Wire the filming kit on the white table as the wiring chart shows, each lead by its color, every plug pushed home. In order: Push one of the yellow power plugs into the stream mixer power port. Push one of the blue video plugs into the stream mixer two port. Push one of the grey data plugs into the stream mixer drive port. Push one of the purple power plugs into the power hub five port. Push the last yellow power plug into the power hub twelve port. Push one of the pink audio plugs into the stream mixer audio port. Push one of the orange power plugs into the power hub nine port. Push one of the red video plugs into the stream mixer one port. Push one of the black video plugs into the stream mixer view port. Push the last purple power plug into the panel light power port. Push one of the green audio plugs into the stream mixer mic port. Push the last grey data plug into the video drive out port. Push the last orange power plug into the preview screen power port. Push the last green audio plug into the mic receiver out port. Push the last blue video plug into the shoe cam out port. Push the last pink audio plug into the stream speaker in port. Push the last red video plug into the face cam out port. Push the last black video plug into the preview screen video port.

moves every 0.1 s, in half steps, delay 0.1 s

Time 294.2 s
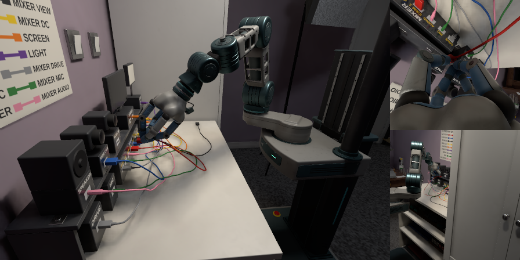C524 R462564384436575487513494401018t500474655i507500657m500511659r493500657e552491441

R453506496i468500475m500462471
R472502498t500521489i464500470m500458466r535500471
R486498498
R490500498t500516493i472500479m500466475r528500479
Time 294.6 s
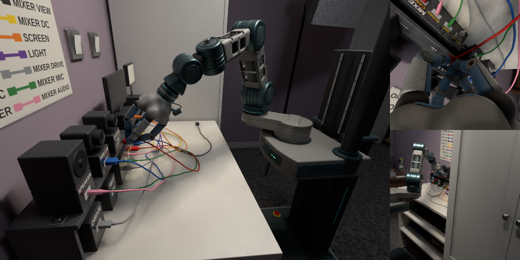C524 R453565383436576488511494401018t500474655i507500657m500511659r494500656e545494436

R490500498t500512495i476500483m500470480r524500484
R489500499499500502500
R488498501r524500483
R488498501t500514494i473500481m500467477r526500481
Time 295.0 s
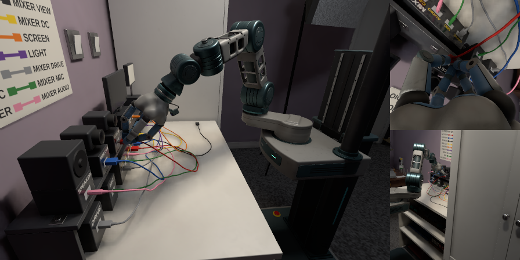C524 R452565383435575488511494401018t500474655i507500657m500511659r493500657e544494435

Rt500518491i468500475m500462471r531500475
Rt500521489i464500470m500458466r535500471
Rt500525486i460500464m500454460r539500465
Rt500528484i457500459m500451454r542500460
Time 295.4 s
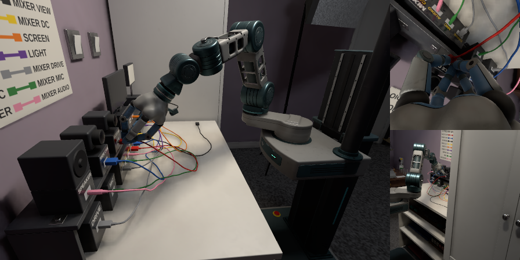C524 R451565383435575488511494401018t500474655i507500657m500511659r494500656e544494435

Rt500531481i454500453m500449448r545500454
R490500502
R488500503
R484500501r544500454
R481500502
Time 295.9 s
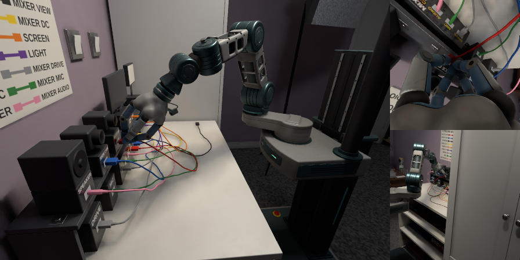C524 R451565383436575488511494401017t500474655i507500657m500510659r494500656e543494435

R479500501
R477500502
hold
R483500503
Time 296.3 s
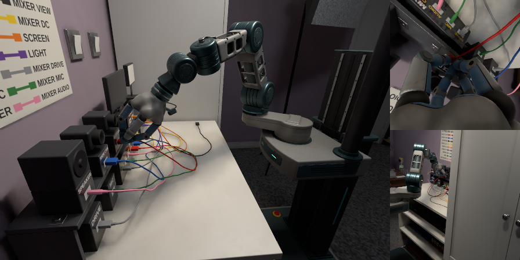C524 R450565383436576488511494401017t500474655i507500657m500510659r494500656e542495434

R488500501
R497502501
R502502501
hold
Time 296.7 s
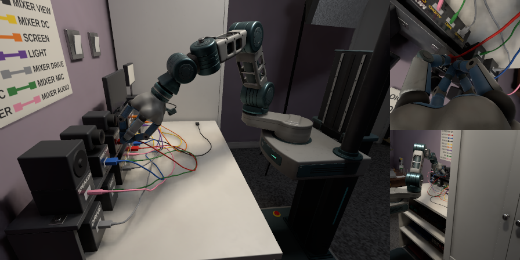C524 R450565383436576488511494401017t500474655i507500657m500510659r494500656e543495434

Rt500529483i456500457m500451452r542500458
Rt500524486i461500465m500456461r537500466
Rt500519490i467500474m500462470r531500475
Rt500492502i492500494m500487492r506500495
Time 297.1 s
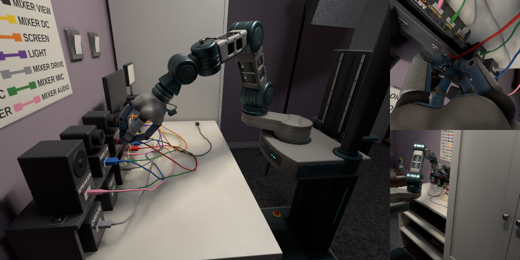C524 R450565383435575488511494401018t500474655i507500657m500511659r494500656e543495435

Rt500484504i499500498m500499498r501500498
Rt500478505m500498498r501500498
Rt500492502
Rt500505499
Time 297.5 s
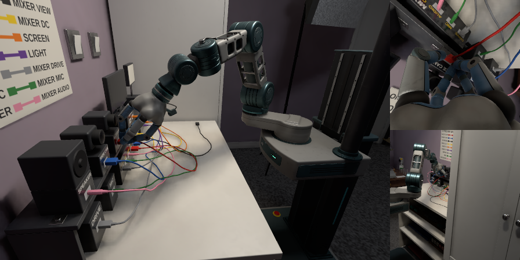C524 R450565383435575488511494401038t500457660i508500656m500514659r492500656e543495435

Rt500510498
Rt500507499r503500499
Rt500504499
hold
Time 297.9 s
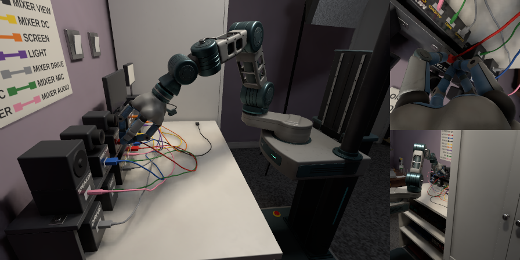C524 R450565383435575488511494401029t500466658i508500656m500514659r492500656e543495435

hold
R509488500
R524476500
R549466514500506500500
R566468533500512500500
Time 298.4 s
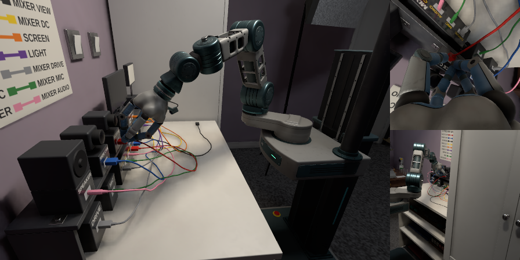C524 R452562383435575488511494401027t500467657i509500656m500514659r492500656e545493436

R561488564500524500500
R544508585501532498500
R533518595501538498500
R530520596501538498500
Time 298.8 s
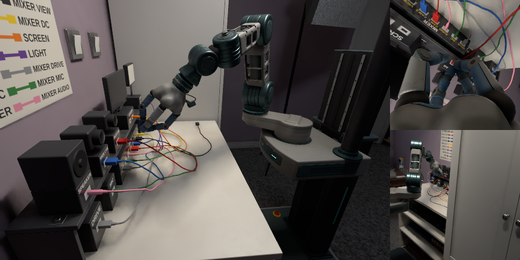C524 R464559395434575498496493400027t500467657i509500656m500514659r492500656e554489443

R532520597502538501500
R532520597503540499500
R532520597501540498500
R532520597501538498500e513504519
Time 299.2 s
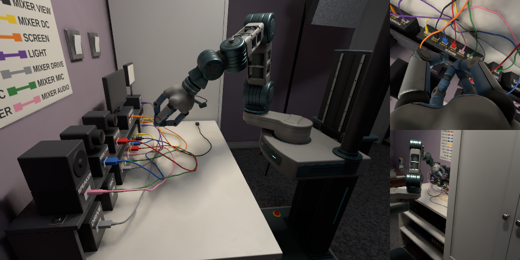C524 R471563416435575516469494405027t500467657i509500656m500514659r492500656e558487448

R529518598500538500500
R531518599500538500500
R530520596503538499500
R530520596503538499500
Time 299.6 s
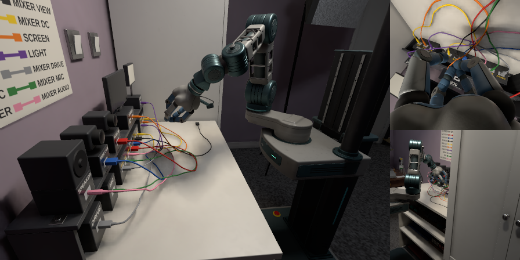C524 R477567437442575533444493417027t500467657i509500656m500514659r492500656e561487452

R530520596501538498500
R530518596500538500500
R530518596500538500500
R530518596501538498500
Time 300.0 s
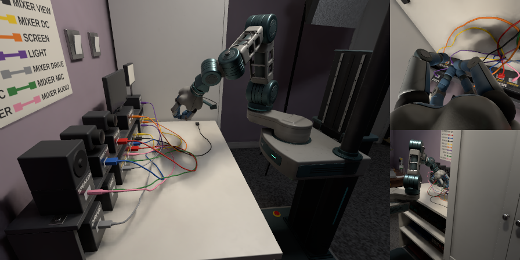C524 R484572458454575548424494436027t500467657i509500656m500514659r492500656e561487456

R530518596501538498500
R530520596500538500500
R530520596502538501500
R530518596502538501500
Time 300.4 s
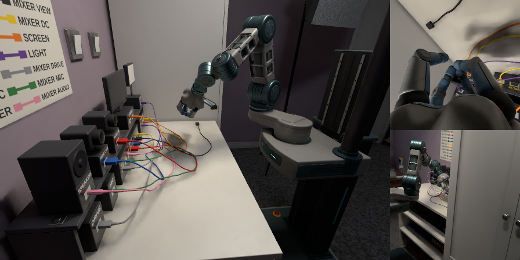C524 R491576479469575559409494460027t500467657i509500656m500514659r492500656e560488460

R530518596500536500500e489514528
R528520595500536500500
R524534589500530500500
R515546571500522500500
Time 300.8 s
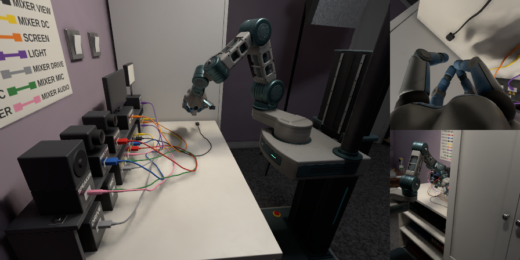C524 R498580500486575565401494486027t500467657i509500656m500514659r492500656e557490465

R509534542500512500500
hold
hold
hold
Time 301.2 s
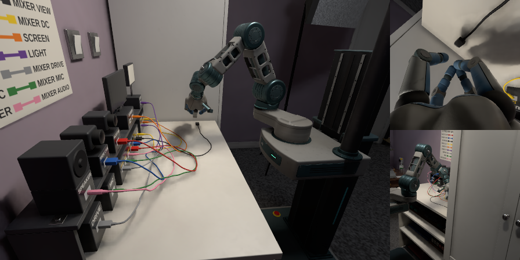C524 R500586510493575566400494497027t500467657i509500656m500514659r492500656e553493468

R500500500
hold
hold
R499538502
R499572502500502500500
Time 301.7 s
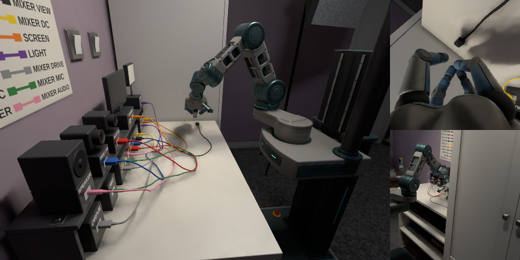C524 R500587510493575566400494496027t500467657i509500656m500514659r492500656e554492468

R499564502
R500536500
R501522498
R500520500
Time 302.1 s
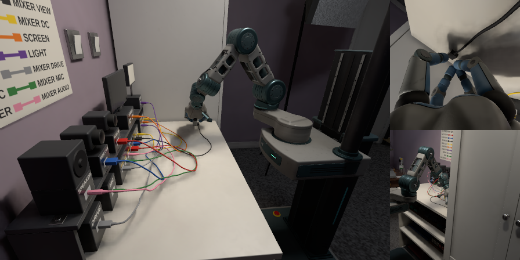C524 R500599510494574567400494497027t500467657i509500656m500514659r492500656e547497466

R500512500
R500504500500500500500
hold
hold
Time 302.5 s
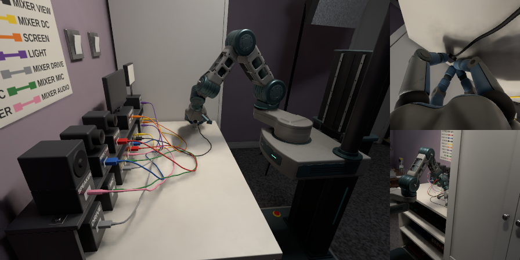C524 R500601510494574567400494497027t500467657i509500656m500514659r492500656e545499466

Rt500505500i497500501m500492498r502500501
hold
Rt500505500r503500501
R500500500t500505500
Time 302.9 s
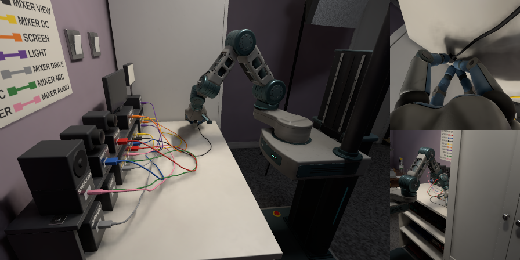C524 R500601510494574567400494497024t500471658i508500658m500513661r492500658e545499466

Rt500505500
Rt500501499m500492496
Rt500514493i477500485m500471483r523500485
Rt500527484i460500466m500454463r540500466
Rt500536477i451500450m500446446r549500449
